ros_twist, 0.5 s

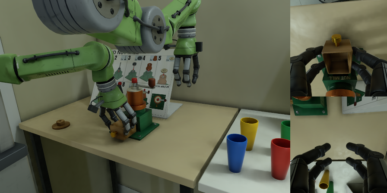R 497 -235 971, 0 1 -100, 99 -13 0, 32, tips 18 -24 147, 18 24 147, -18 24 147, -18 -24 147. L 332 -50 846, 25 -6 -97, 23 97 0, 52, tips 19 31 146, 18 -37 146, -18 -33 147, -18 34 147. Base. Camera -251 -428 1160, 86 41 -30, 42 -91 -6

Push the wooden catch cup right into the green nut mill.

right_twist: {linear: {x: 0.000, y: 0.000, z: 0.000}, angular: {x: 0.00, y: 0.00, z: 0.00}}
right_gripper: {position: 0.032}
right_thumb: {thumb_x: 0.000, thumb_y: 0.000, thumb_z: 0.000}
right_index: {index_x: 0.000, index_y: 0.000, index_z: 0.000}
right_middle: {middle_x: 0.000, middle_y: 0.000, middle_z: 0.000}
right_ring: {ring_x: 0.000, ring_y: 0.000, ring_z: 0.000}
left_twist: {linear: {x: 0.017, y: -0.002, z: 0.000}, angular: {x: 0.00, y: 0.00, z: 0.00}}
left_gripper: {position: 0.037}
left_thumb: {thumb_x: 0.000, thumb_y: 0.000, thumb_z: 0.000}
left_index: {index_x: 0.000, index_y: 0.000, index_z: 0.000}
left_middle: {middle_x: 0.000, middle_y: 0.000, middle_z: 0.000}
left_ring: {ring_x: 0.000, ring_y: 0.000, ring_z: 0.000}
cmd_vel: {linear: {x: 0.000, y: 0.000}, angular: {z: 0.000}}
